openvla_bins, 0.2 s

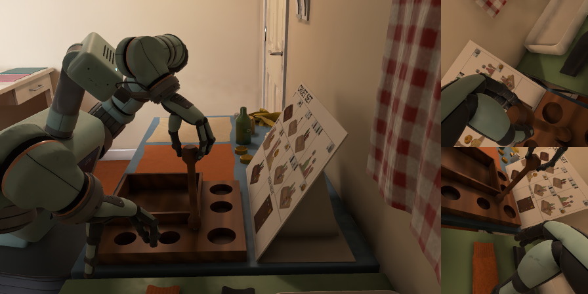R -144 154 546, 2 93 36, 69 -28 67, 81, tips 13 -10 103, 18 89 104, 3 90 105. L -58 11 731, 2 93 37, -95 -10 30, 27, tips 13 -18 104, 18 -58 105, 3 -58 105. Base. Camera 482, -2 -93 -37

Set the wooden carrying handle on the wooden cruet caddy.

128 128 128 128 128 128 255 128 128 128 128 128 128 128 128 128 129 128 128 128 110 118 38 128 128 128 128 128 128 128 128 128 128 128 128
